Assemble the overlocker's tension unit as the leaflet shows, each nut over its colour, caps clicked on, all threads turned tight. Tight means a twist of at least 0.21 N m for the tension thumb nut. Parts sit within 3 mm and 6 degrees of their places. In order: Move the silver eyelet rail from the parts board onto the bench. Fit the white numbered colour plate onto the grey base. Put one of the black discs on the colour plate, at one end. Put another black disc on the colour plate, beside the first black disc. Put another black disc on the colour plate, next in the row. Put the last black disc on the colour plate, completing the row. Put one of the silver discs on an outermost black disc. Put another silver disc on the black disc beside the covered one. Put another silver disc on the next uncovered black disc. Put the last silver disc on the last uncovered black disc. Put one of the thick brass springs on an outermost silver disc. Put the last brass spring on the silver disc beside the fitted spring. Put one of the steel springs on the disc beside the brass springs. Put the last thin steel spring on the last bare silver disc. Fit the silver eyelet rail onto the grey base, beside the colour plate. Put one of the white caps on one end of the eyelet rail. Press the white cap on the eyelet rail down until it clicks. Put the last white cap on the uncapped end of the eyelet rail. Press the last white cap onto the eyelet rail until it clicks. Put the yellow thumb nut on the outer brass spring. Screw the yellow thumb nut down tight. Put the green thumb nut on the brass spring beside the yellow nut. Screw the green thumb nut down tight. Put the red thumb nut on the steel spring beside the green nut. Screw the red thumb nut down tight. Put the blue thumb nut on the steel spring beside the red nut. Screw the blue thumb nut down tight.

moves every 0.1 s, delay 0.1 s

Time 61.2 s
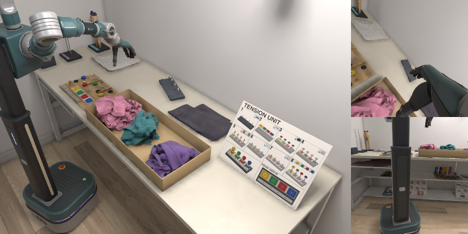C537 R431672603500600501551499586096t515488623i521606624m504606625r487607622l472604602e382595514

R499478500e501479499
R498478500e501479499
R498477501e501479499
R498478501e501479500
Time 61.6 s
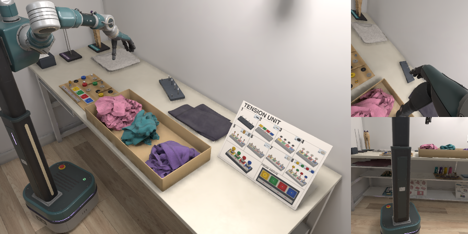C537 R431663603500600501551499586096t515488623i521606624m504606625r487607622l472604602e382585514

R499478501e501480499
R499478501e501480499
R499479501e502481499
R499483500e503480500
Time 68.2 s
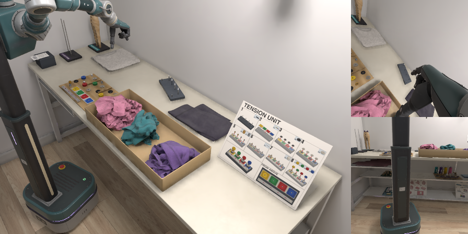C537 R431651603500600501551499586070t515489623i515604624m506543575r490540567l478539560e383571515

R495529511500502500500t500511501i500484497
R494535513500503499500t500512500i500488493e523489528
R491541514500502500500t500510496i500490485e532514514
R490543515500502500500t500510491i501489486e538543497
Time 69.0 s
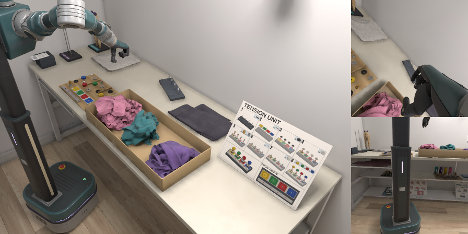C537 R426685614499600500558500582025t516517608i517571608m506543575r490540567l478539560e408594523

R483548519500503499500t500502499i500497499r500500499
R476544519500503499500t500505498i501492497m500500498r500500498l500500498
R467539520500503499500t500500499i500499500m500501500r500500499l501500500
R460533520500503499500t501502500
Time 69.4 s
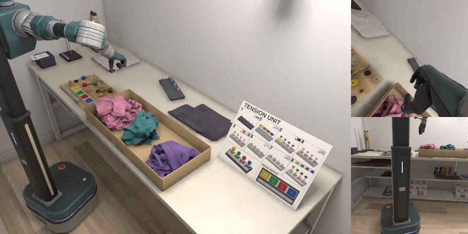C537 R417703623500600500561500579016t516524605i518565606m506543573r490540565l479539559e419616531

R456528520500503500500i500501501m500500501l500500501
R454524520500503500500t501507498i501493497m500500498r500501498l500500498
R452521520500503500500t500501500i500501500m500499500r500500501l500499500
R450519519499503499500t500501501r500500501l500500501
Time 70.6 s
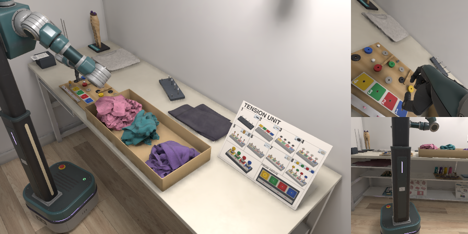C537 R358729645500600500571500570015t517526607i517568607m506543574r490540566l478539560e402683572

R448521505500503500500e460531521
R450524501500503500500e459526517
R456527500500503500500
R467530499500502500500
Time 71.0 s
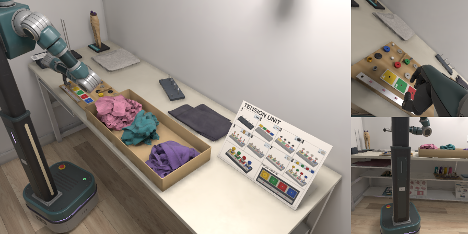C537 R338738647500600500574500567015t517526607i517568607m506543574r490540566l478539560e386694579

R479529499500502500500
R491523499
R496514499500501500500
R499506500
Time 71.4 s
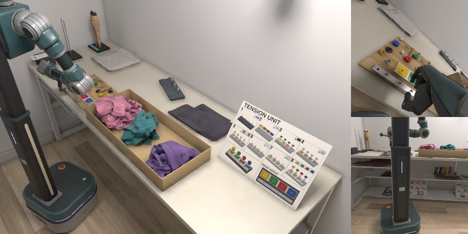C537 R333748646500600500576500566015t517526607i517568607m506543574r490540566l478539560e380697579

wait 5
R498500500
hold
hold
hold
R500500500
R502500500
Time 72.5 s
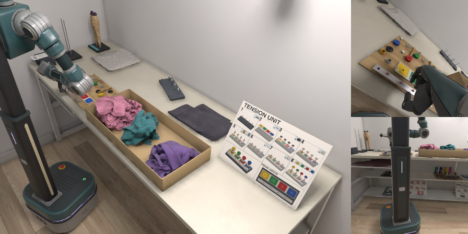C537 R333748647500600500576500565015t517526607i517568607m506543574r490540566l478539560e380697579

R503500500
R504500501
R503501501
R502503500
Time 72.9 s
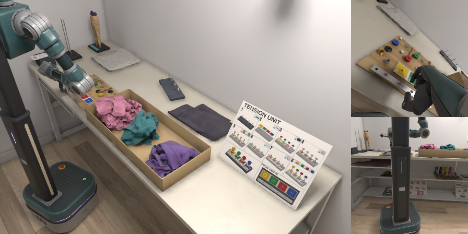C537 R334749647500600500576500565015t517526607i517568607m506543574r490540566l478539560e381697578

R500505500e503499502
R499506500
R498505500
R498505499
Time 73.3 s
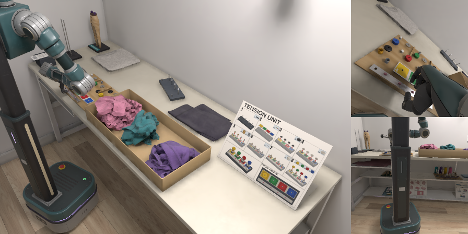C537 R335751647500600500576500565015t517526607i517568607m506543574r490540566l478539560e381697579

R499505499
R499506500
R499506500
R499505500
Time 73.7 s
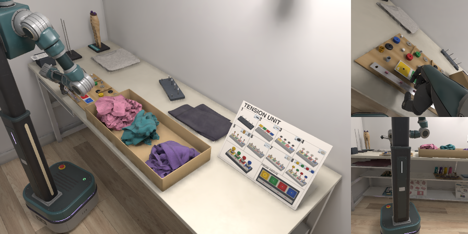C537 R335753647500600500576500565015t517526607i517568607m506543574r490540566l478539560e381697579

R499505499
R499505500
R499505500
R499505500
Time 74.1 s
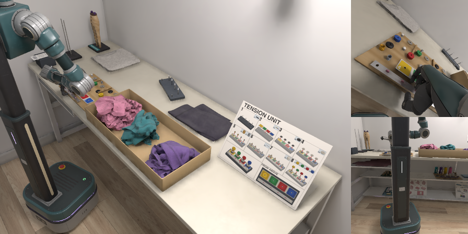C537 R335755647500600500576500565015t517526607i517568607m506543574r490540566l478539560e380697578

R499505499
R499505499
R499500500
R498499499
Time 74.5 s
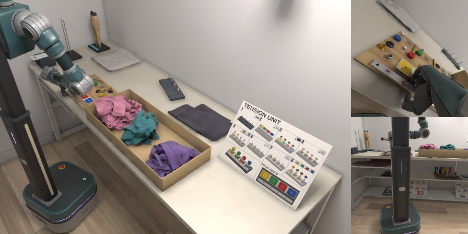C537 R335756647500600500576500565015t517526607i517568607m506543574r490540566l478539560e380697578

Ri499500501
Ri500500501
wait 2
Rt500504500i500496500
Rt500505500i500495500
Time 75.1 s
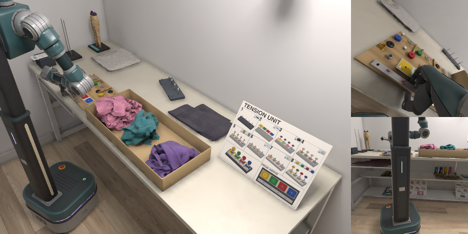C537 R335756647500600500576500565014t517526607i517568608m506543574r490540566l478539560e380697578

R499501500i500495500
Ri500496500
Rt500501500i500500499
Rt500502500
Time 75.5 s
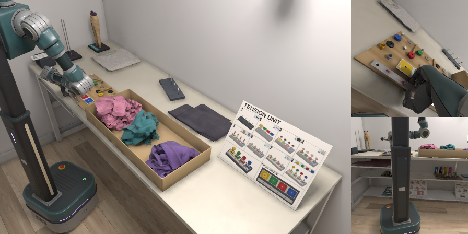C537 R335756647500600500576500565008t517531607i518563608m506543574r490540566l478539560e380697578

Rt501500498i501496498
Rt501504497i502492497m500500497r500500497l501500498
Rt501508495i502488495
Rm500500497r500500497l501500497
Rt500510496i501490496m500500497r500500497
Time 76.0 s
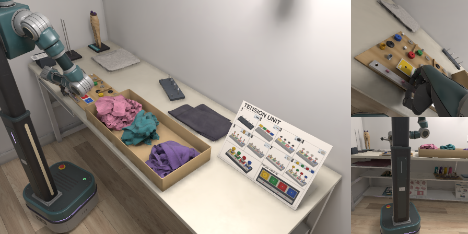C537 R335756647500600500576500565006t518531606i518561607m506543571r490540564l479539558e380697578

Rt501510496m500500497r500500497l501500497
Rm500500497r500500497
Ri502489495m500500497r500500497l500500498
Rm500500497l500500498
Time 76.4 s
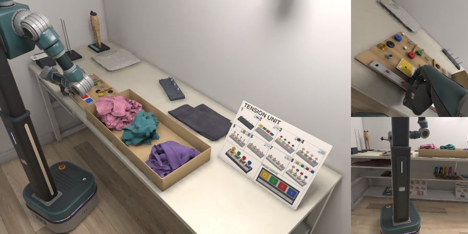C537 R335756647500600500576500565005t517532606i518561608m506544568r490540560l479539555e380697578

Rm500500497r500501497l500500498
hold
R499499499m500501498l500501499
R500490499
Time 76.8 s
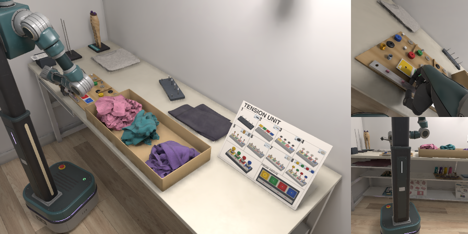C537 R335756647500600500576500565005t517532606i518561608m506544564r490541557l479539552e380697578

R501480500r499501499l500501499
R507472503
R515471506
R529476510m500501499r500502499l500501499e524487502
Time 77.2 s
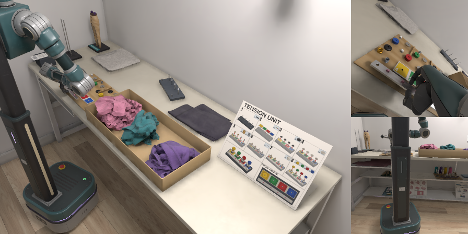C537 R337748647500600500576500565006t518532607i518560608m506545563r490541556l478540551e383696578

R540484513e530483501
R548492516e532480497
R551497517e530480495
R552499517e528479494
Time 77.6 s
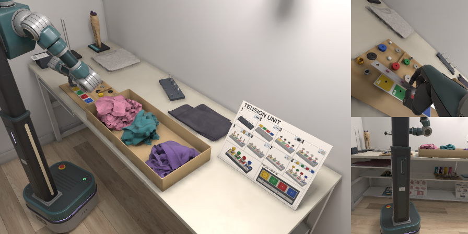C537 R354742653500600500576500565006t518532607i518560608m506546562r490543556l478541551e395688577

R551500516e526479495
R552500516e524479495
R552499517e522480496
R552498517e519481497
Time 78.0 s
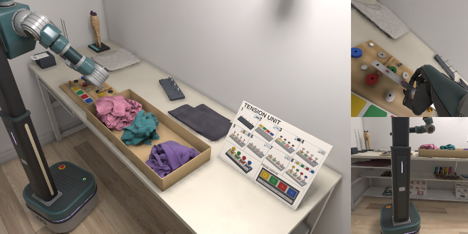C537 R376742660500600500576500565006t518532607i518560608m506546562r490543556l478541551e405680576

R552499516e517482499
R552499516e515483500
R552499516501501500500e513485502
R552499517e511486504
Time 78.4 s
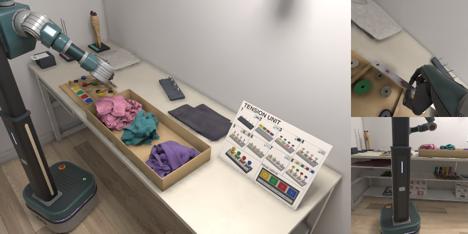C537 R398742667500600500576500565006t518532607i518560608m506546562r490543556l478541551e411673576

R551500516
R548504516
R543510514
R531519510
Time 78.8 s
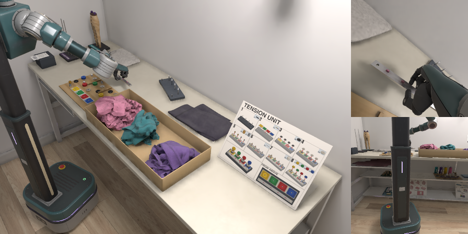C537 R419744674499600500576500565006t518532607i518560608m506546562r490543556l478541551e414670579

R519524506
R507524501
R500517500
R498509499
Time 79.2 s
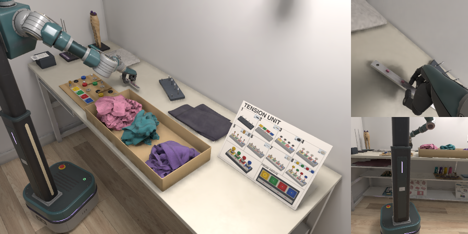C537 R426753676499600500576500565006t518532607i518560608m506546562r490543556l478541551e411673582

R498502500
hold
hold
hold
R499501500
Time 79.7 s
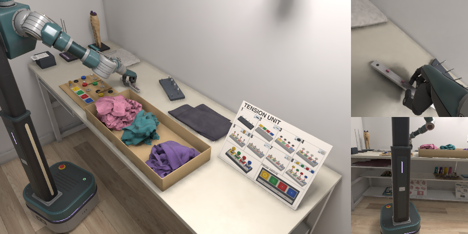C537 R426754676500600500576500565006t518532607i518560608m506546562r490543556l478541551e411673582

R499504500
R498505499
R498505499
R499505500
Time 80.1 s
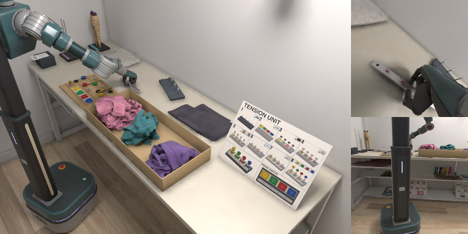C537 R426756676500600500576500565006t518532607i518560608m506546562r490543556l478541551e410674583

R499505500e500500504
R499505500
R499499500
hold
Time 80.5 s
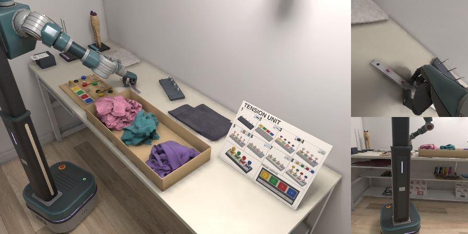C537 R426758676500600501576500565006t518532606i518560608m506546562r490543556l478541551e410674584

R499499500
hold
R498499499
Rt499509495i502489493
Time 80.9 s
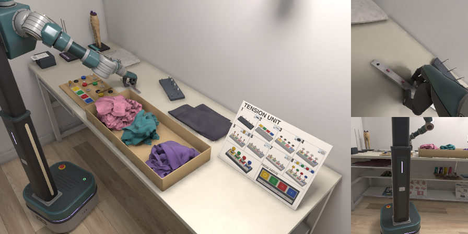C537 R426758676500600500576500565006t518532607i518560608m506546562r490543556l478541551e410674584

Rt500508497i502491495
Rt500503498i501496498
Rt500499500i500501500
hold
